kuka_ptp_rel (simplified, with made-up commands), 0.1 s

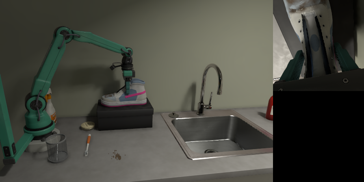R joints -22 22 89 69 22, 450 179 208, 0 0 -100, 0 100 0, 60. Camera 354 -912 542, 13 95 -30, 99 -14 0

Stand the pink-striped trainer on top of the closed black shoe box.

PTP_REL {A1 -0.01, A2 0.02, A3 0.08, A4 -0.14, A5 0.07}
GRIP(100.5)
